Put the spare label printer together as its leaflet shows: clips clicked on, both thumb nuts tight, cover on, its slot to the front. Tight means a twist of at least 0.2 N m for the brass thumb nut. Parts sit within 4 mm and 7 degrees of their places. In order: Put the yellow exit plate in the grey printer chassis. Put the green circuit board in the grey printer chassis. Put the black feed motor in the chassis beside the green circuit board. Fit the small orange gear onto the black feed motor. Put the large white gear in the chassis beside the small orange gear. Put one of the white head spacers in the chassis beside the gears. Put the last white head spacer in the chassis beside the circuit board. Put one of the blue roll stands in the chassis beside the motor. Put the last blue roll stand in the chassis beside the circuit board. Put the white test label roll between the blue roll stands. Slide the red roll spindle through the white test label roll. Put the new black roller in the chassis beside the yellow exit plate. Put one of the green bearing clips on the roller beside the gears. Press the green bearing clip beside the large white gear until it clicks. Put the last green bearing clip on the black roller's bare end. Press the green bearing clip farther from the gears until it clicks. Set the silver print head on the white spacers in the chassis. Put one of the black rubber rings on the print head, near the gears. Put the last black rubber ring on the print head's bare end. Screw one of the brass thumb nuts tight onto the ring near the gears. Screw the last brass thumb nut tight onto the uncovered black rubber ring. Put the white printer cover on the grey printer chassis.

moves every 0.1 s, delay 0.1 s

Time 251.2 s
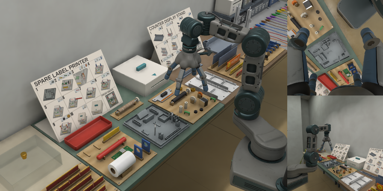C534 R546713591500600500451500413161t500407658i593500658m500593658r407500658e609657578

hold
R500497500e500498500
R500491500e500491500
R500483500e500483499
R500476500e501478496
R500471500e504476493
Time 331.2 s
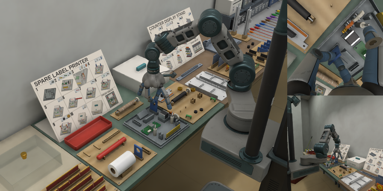C534 R512756616505600495432499426000t500489656i598500655m500508657r402500656e568650608

R500497500
hold
hold
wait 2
R501500500501499499500
R501501501
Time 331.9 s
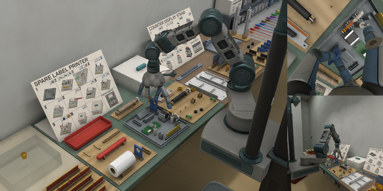C534 R513755616505600495432500426000t500489656i598500655m500508657r402500656e568650608

R501503500
R500505500
R500506500
R500505500
R500505500
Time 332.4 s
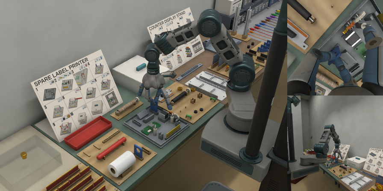C534 R513757616506600496433501426000t500489656i598500655m500508657r402500656e567650608

R500505500
R500505500
R500505500
R500505500
R500504500
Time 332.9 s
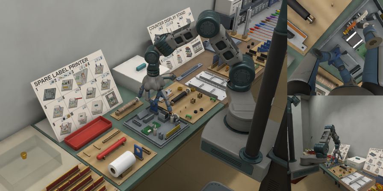C534 R513760616506600496433501426000t500489656i598500655m500508657r402500656e566651608

hold
R500500500
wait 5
Rt500507496m500489494
Rt500501500m500499500
Rt500498500m500502500
Rt500496500m500504500
Rt500491500i507500496m500510499r492500496
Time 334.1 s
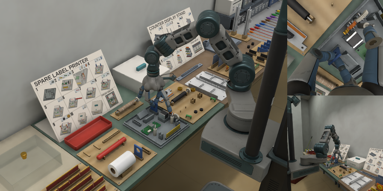C534 R513760616506600496433501426004t500487657i598500655m500510657r402500656e566652608

Rt500491501i516500491m500511500r485500491
Rt500496501i518500489m500507500r482500488
Ri513500491r483500488
R500494500i511500492r489500491
R500484499i508500494r492500494
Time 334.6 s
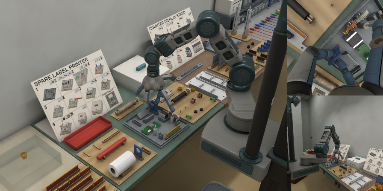C534 R513760616506600496433501426022t500479657i616500644m500520657r382500643e566652608

R497476487i506500495
R491474466
R486480448500499499500r499500499
R484490439
R483497436
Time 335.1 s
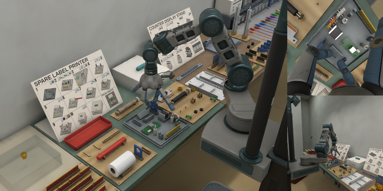C534 R509749601506600496433501425022t500480657i624500639m500520657r376500638e567647603

R483500435499499500500
R483500435
R484500435e480507474
R484500436e480508473
R484500436499499501500e478509471
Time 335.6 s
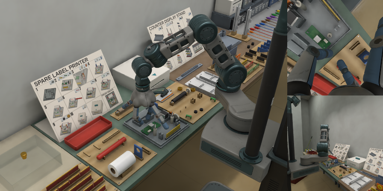C534 R500749566506600496434501425022t500480657i624500638m500520657r376500638e557648589

R485501445e480508475
R490502461e485508481
R495502479
R498501492
hold
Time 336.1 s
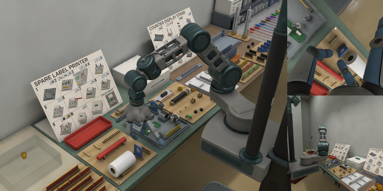C534 R494750545506600495434500425022t500480657i624500638m500520657r376500638e548653577

hold
hold
hold
R500500496
R500502490
R500508484501499500500
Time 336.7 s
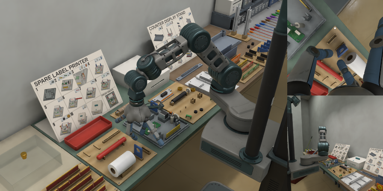C534 R494750544505600495434500425022t500480657i624500638m500520657r376500638e548653577

R499514482
R499520487
R500522495
R501517500
R500510500
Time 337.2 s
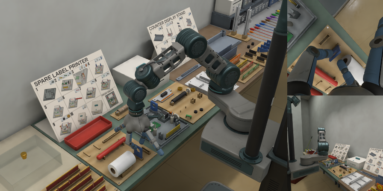C534 R494759538506600496435501424022t500480657i624500638m500520657r376500638e544657572

hold
hold
hold
hold
Rt500505500m500496500
hold
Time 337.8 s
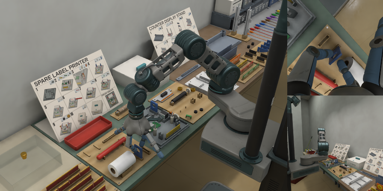C534 R494760538505600496435500424022t500480657i624500638m500520657r376500638e543657572

Rt500505500m500496500
Rt500505500m500496500
Rt500505500m500496500
Rt500505500m500496500
Rt500505500m500496500
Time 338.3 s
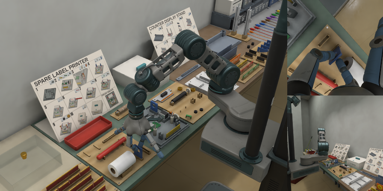C534 R494760538505600496435500424008t500488658i624500638m500514657r376500638e543657572

Rt500505500m500496500
Rt500503498m500495498
Rt500508494i497500502m500486492r503500503
Rt500513491i494500505m500478486r507500506
Rt500514491i493500506m500479486r507500506
